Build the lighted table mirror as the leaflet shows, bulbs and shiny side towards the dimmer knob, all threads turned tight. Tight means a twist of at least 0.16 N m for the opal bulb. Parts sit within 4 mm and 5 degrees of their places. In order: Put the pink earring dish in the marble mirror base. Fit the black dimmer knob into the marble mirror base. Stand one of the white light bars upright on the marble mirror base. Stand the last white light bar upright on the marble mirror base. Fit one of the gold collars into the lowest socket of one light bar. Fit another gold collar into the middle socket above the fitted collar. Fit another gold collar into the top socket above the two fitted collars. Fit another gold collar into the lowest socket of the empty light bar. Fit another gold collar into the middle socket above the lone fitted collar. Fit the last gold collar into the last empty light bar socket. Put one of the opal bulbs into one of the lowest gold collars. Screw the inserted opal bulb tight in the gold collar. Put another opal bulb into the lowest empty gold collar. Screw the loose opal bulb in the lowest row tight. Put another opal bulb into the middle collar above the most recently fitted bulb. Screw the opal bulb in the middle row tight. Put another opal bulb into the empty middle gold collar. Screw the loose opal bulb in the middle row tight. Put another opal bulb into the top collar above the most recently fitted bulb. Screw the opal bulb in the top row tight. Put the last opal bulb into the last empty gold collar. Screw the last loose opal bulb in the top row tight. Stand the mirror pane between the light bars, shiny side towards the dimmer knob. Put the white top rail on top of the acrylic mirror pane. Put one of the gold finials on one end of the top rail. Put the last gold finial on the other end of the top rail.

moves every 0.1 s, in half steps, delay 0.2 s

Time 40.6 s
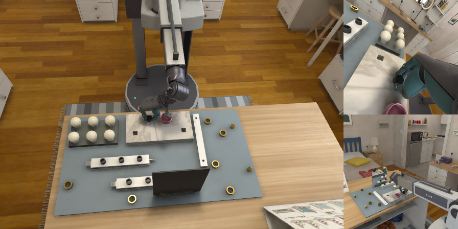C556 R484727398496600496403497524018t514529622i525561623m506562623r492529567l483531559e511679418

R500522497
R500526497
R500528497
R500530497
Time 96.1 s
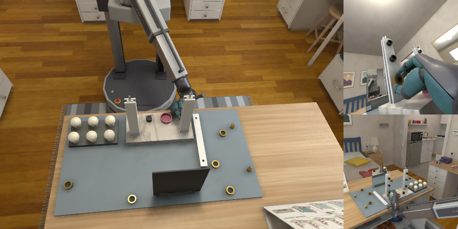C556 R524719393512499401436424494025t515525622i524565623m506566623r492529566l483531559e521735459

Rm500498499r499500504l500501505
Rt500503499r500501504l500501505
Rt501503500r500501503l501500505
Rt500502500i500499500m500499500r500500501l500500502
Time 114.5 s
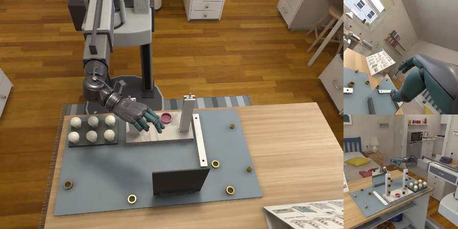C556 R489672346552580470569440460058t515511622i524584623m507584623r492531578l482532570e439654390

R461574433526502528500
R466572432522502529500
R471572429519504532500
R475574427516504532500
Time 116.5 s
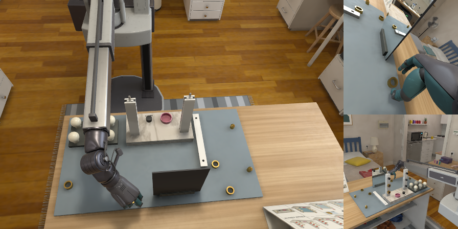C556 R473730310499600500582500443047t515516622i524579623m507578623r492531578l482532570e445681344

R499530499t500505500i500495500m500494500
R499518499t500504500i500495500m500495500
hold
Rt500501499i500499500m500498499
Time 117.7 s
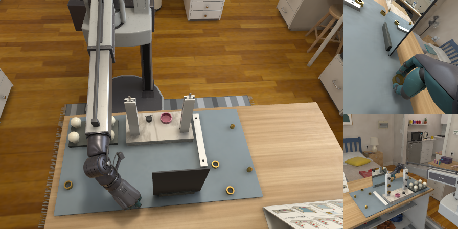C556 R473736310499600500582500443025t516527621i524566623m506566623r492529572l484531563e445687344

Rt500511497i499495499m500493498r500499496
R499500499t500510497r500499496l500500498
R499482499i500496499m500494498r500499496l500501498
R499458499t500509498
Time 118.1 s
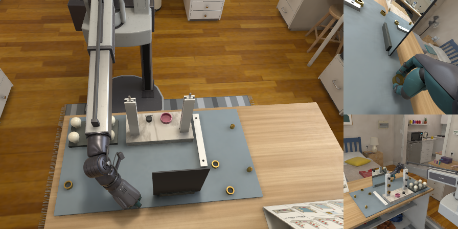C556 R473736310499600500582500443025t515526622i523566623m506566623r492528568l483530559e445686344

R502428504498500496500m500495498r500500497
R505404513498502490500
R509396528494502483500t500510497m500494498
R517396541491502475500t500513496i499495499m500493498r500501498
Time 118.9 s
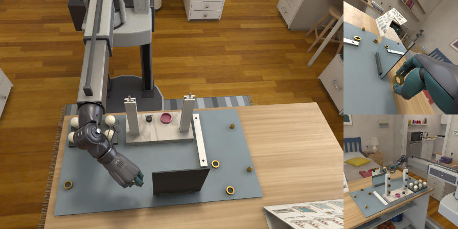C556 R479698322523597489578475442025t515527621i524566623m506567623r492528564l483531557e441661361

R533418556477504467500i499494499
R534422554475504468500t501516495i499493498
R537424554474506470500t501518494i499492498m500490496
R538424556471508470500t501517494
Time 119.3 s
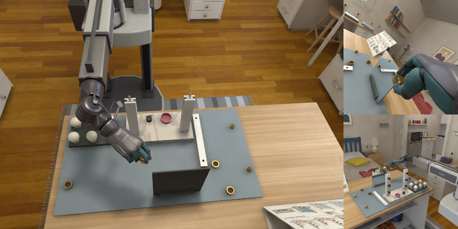C556 R487678334544586472567448447025t515527621i523566622m506566623r492529564l483531557e441655380

R538428558469508468500t501518494
R541432561471510467500t501519494i499491498m499489496
R547438567475512462500t501520493
R554446571479510455500
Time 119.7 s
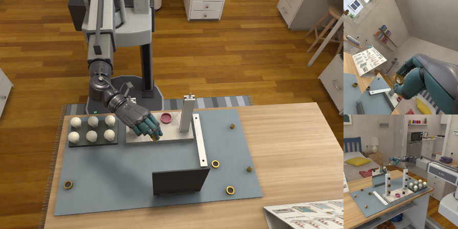C556 R496661346558566452550425457024t515527621i524566622m506566623r492529564l483531557e446654399

R554460565487508449500t501519494
R551474560496504446500t501518494
R547484550504500443500
R542490540507500440500t501517494i499492498m500490496
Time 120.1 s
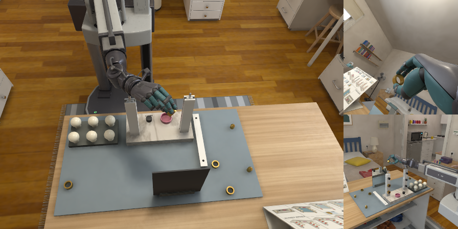C556 R508650361573537443518409463024t515527621i524566622m506566623r492529564l483531557e457660416

R535496533510500440500t501516495
R528500529511502439500
R522504526511506436500
R518510528513510437500
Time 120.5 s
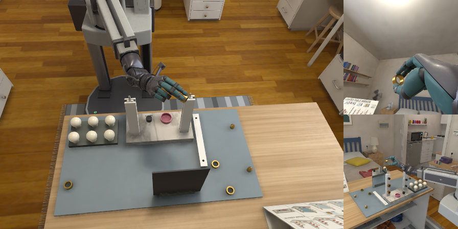C556 R517647369583506445477413457024t515527621i524565622m506566623r492529564l483531557e469670425

R515516536513516440500
R515520545514520442500
R514524549517524447500
R511528555519528454500
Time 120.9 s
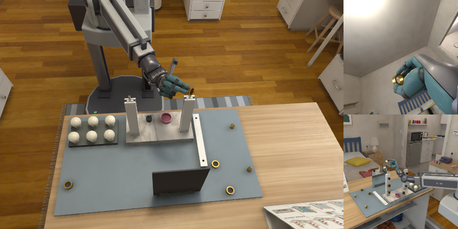C556 R521648378572475435437436455024t515527621i524565622m506566623r492529564l483531557e486679436

R507534559523532458500
R504542562530534462500
R500552564542540468500
R497562567553544473500
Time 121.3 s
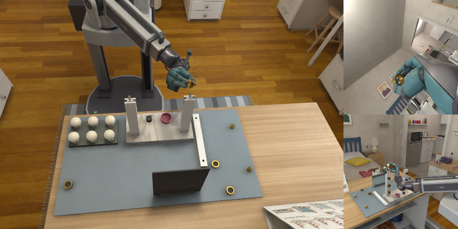C556 R521655390546469416413468464024t515527621i524565622m506566623r492529564l483531557e503680452

R500570566562540481500
R505574565568534487500
R510564554563526491500
R512550539552518494500
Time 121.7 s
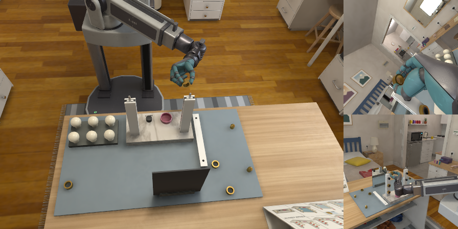C556 R521671405516506401402494483024t515527621i524565622m506566623r492529564l483531557e517673466

R512532511535510498500
R508516486521504498500
R505508474510502498500t501513496i499494499m500492497
R501504476t501510497i499495499m500493497r499500498
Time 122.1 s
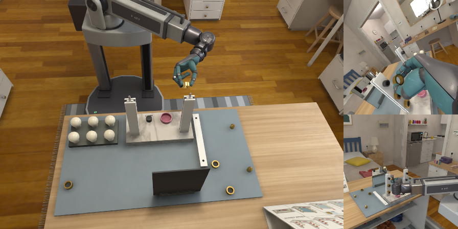C556 R523679409508533406400500491024t515527621i524565622m506566623r492529564l483531557e524667466

R501502484
Rt500511497m500493498
Rt500513497
R497500497i499494499m500493498
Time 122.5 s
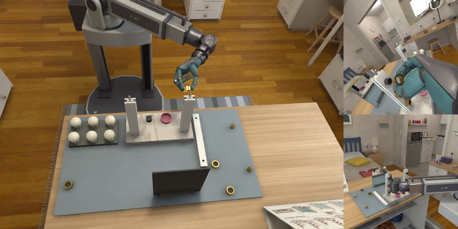C556 R524680406508534406400500492025t515526621i524565622m506566622r492528564l483531557e525667464

hold
hold
R497504494500498500500t501510497i499495499m500493498
R494504492t501509498i499496499m500494498
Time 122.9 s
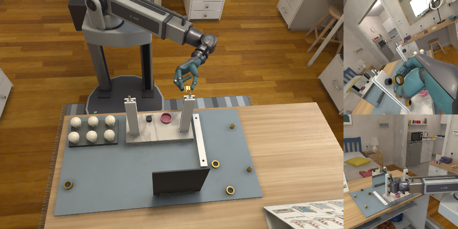C556 R523680406508534406400500492025t515526622i524566623m506566623r492528564l483531557e525667464

R495502485t500508498i499497499m500495498
R497502477t500507498
R499502472
R502502469t500509497
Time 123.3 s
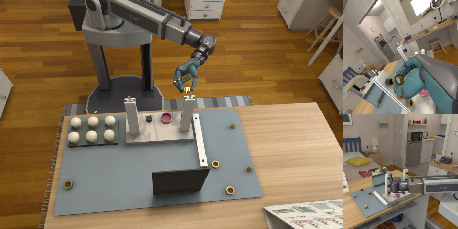C556 R523680403509534406400500491025t515526622i523566622m506566623r492528564l483531557e524667461

R501502473t501513497i499495499m500494498
R499504480t501514496i499494499m500493497
R498506487496498499500t501515496i499493499m500492497
R501510493490498499500t501514496
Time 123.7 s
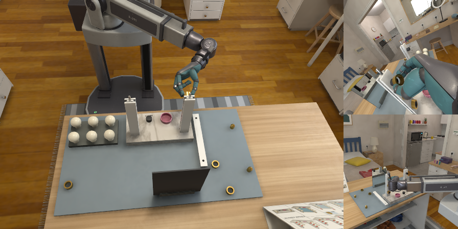C556 R523680397509534406400500491025t515526622i523566622m506566623r492528564l483531557e525667457

R498514496477500498500
R498514496466500495500t501513497i499494499
R498512493463500495500t500511497i499495499m500493498
R500510489467500497500m500494498
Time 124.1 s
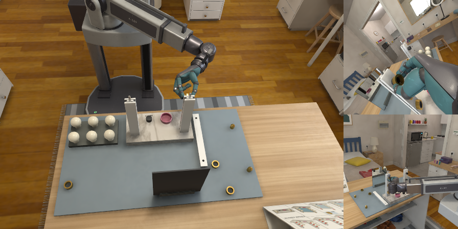C556 R523681396510518402400500490025t515526622i523566623m506566622r492528564l483531557e524675457

R501508487477500498500t500509498i499496499
R500506486489500497500t500508498m500495499
R498504487496500499500t500507498i500497499
R498502490m500496499r500501499
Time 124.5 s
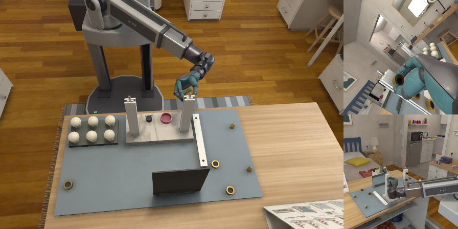C556 R524682394510500400400501490025t514526622i523566623m506566623r492528564l483531557e525683456

hold
Rt501509498m500495498
Rt501511498i499495500m500494498
Rt501512497i499495499m500493498
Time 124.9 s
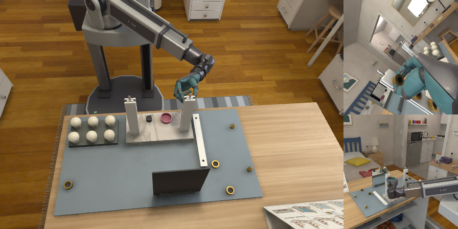C556 R524682393510500400401501490025t514526622i524566622m506566623r492529564l483531557e525683455

Rt501509498i499496499m500495498
Rt500503499i500499499m500498499r500500499
Rt500499500i500501500m500501500r500499500
Rr499500500
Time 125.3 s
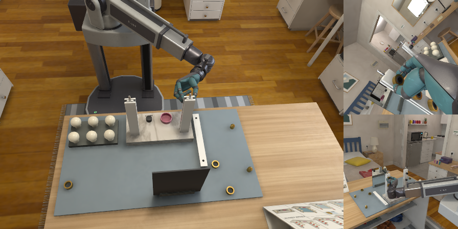C556 R524682393510500400401501490026t515526622i523566623m506566623r492529564l483531557e525683455

Rt500499500i500501500m500501500r500501500
Rt500499500i500501500m500501500r500501500
Rt500497500i500503500m500503500
Rt500494500i500507500m500508500r500500503l500500503
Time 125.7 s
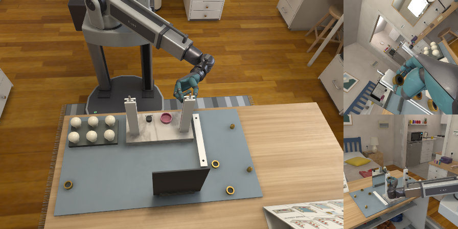C556 R524682393510500401401501490029t514524622i524567623m506568623r492529565l483531557e525683455

Rt500494500i500508500m500508500r499501505l500500504
Rt501496500r499501506l500500509
Ri500503500r499501506l500500505
Rr500502504l500501508
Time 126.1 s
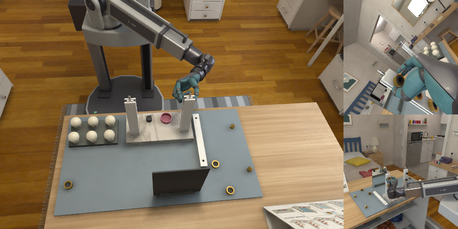C556 R524682393510500400401501490043t515518622i524575623m506576623r492530570l483531561e525683455

Ri500501500r500501503
Rr500501503l500501505
hold
Rr500500501l500501502
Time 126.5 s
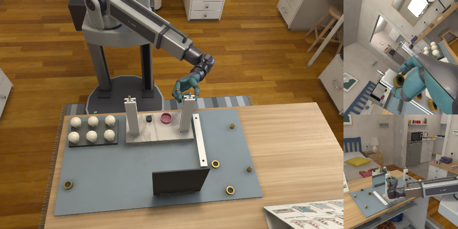C556 R524682393510500400401501490044t515517622i524577623m506577623r492532576l482532568e525683455

Rr500499501
Rt500501500
hold
hold
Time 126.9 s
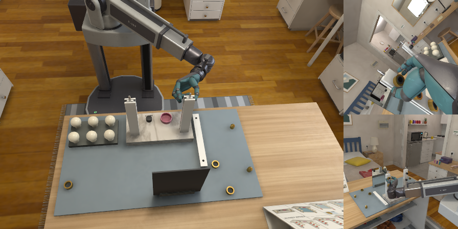C556 R524682393510500400401501490044t515518622i524577623m506577623r492531578l482532570e525683455

hold
hold
hold
hold
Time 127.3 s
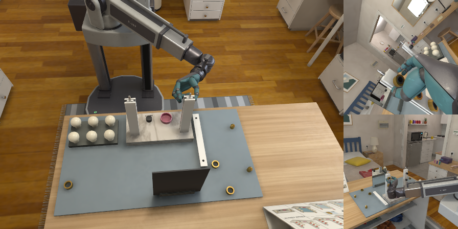C556 R524682393510500400401501490044t515518622i524577623m506577623r492531578l482532570e525683455

R496504521t500499500i500501500m500501500
R494498541497500500500t500496500i500504500m500504500
R484476534483494503500t500493500i500507500m500507500
R473452508465486508500
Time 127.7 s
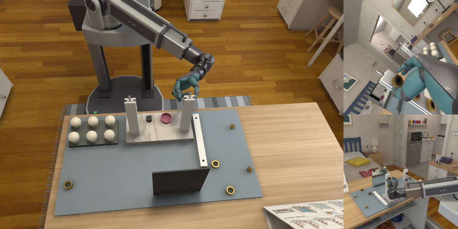C556 R523681398510499401401500490046t515517622i524578623m506578623r492531578l482532570e524683459

R473426477451476514500
R476408453444468521500
R480406443448464531500
R484412441454466539500
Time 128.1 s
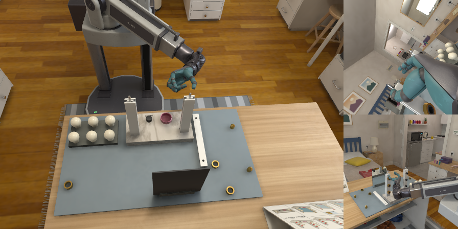C556 R519665395528469409404485476057t515511622i524584623m506584623r492531578l482532570e511684456

R484424438464472546500
R480434437473478552500
R471444434477488556500
R463452432482496560500
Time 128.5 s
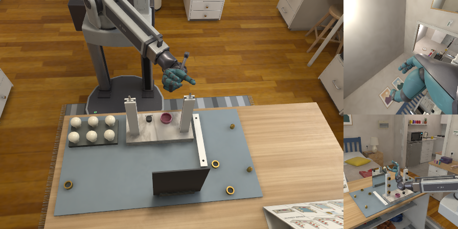C556 R517647383558462428422447466058t515511622i524584623m506584623r492531578l482532570e492681441

R454460432485504563500
R446470435485508565500
R437482435483512573500
R431496440485516577500
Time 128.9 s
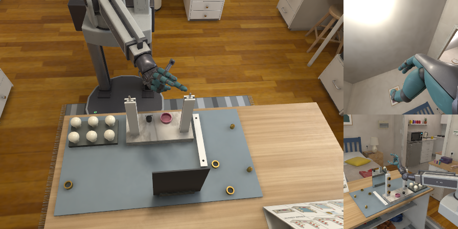C556 R508638369570483431455414475058t515511622i524584623m506584623r492531578l482532570e472672426

R426514447485516580500
R424532450488514580500
R418548450492512575500
R414560451496510571500
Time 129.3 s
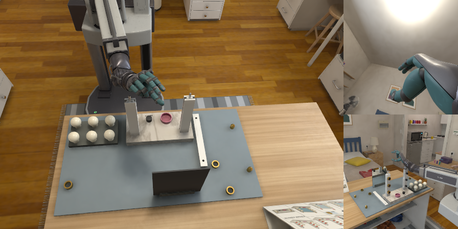C556 R493641358563515423509401488058t515511622i524584623m506584623r492531578l482532570e450664417

R412570453505506565500
R411574454510502556500
R411574454515500545500
R413576456521498536500
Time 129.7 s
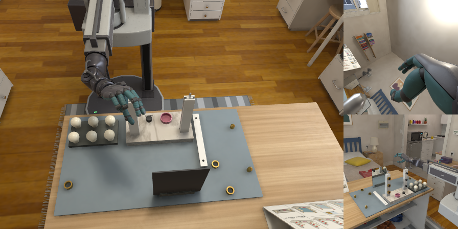C556 R474656348545542421553416487058t515511622i524584623m506584623r492531578l482532570e432660409

R414578457526496530500
R415580456532494527500
R415580456536494523500
R415582458540494519500
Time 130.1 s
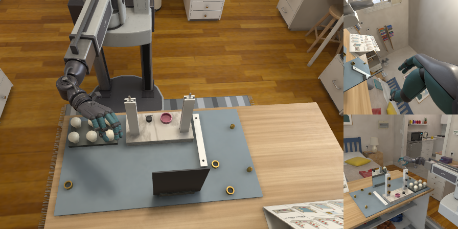C556 R455673339535564432572435475058t515511622i524584623m506584623r492531578l482532570e417661398

R416582461543496519500
R418580461542498520500
R417578463543500522500
R417574465543502522500
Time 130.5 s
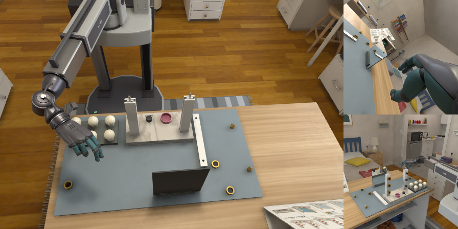C556 R436691331527586456581455461058t515511622i524584623m506584623r492531578l482532570e403663381

R417574465543506524500
R416574467542508526500
R424574469536508523500
R439572475529508519500
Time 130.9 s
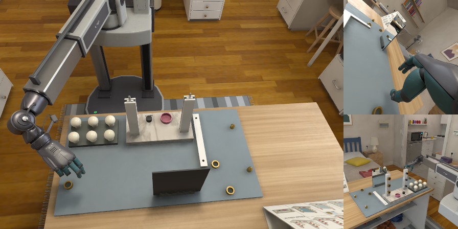C556 R417708325510598485584484448058t515511622i524584623m506584623r492531578l482532570e392666364

R463564484516506512500
R483554492507502507500
R494542497
R499532499
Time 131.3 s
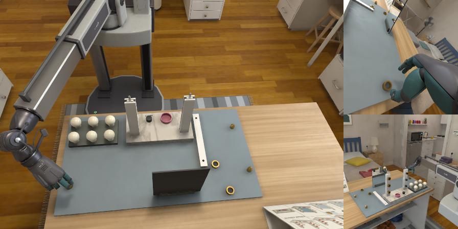C556 R408721322500600500583500444058t515511622i524584623m506584623r492531578l482532570e388673355

R501518499
hold
hold
hold
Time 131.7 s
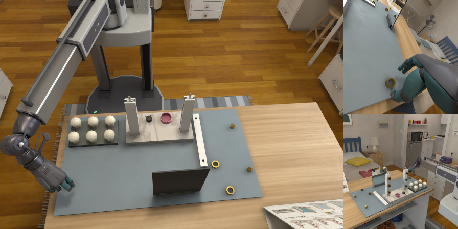C556 R408725322500600500583500444058t515511622i524584623m506584623r492531578l482532570e388677355

hold
R500528500t500502500i500496500m500498500
R501550501500502500500t500505500i500493500m500495500
R500558500t500509500i500490500m500491500
R500550500t500511500i500489500m500489500
R499530499i500490500m500489500
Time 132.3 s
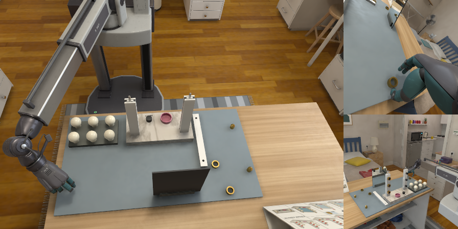C556 R408731323500600500582500443051t515514622i524579623m506581623r492531578l482532570e389684356

Ri500496500m500494500
Rt500503500i500497500m500495500
hold
Rt500504500
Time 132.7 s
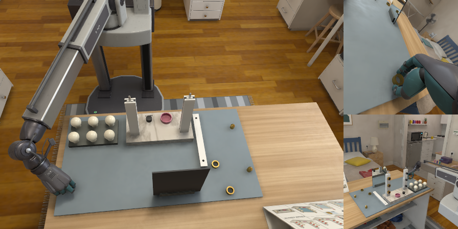C556 R408736323500600500582500443030t515524622i524569623m506569623r492531578l482532570e388687356

R500504497t500505499i500499500m500497499
Rt501513496i499494499m500492497r500499497l501499498
Rt502520493i499490498m500488496r500499496l501499496
Rt501518494m500489496r500499496l502499496
Ri499490498m500489496r500499496l502500496
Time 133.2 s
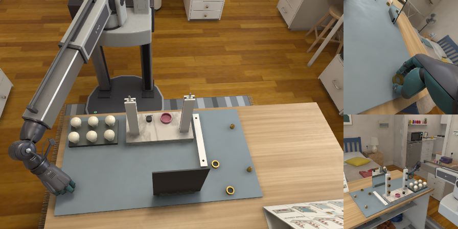C556 R408736322500600500582500443025t516527622i524567623m506567623r492530576l482532568e388687356

Rt501515495i498491498r500499496l502500496
Rt501514496i498493499m499491497r500499496l501499496
Rt501512497i499494499m499492498r500499496l500499496
Rt501511497i499495499m500493498r500499496l500499496
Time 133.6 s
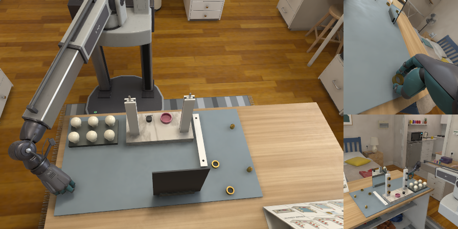C556 R408736322500600500582500443025t515527622i524566623m506566623r492529572l484531563e388687356

Rt501509498i500496499m500494498r500499496
Rt501507498i499497499m500495498r500499496l500501498
Rt500505499i500498500m500496499r500500497l500501500
Rt500505499m500497499r500501499l500501502
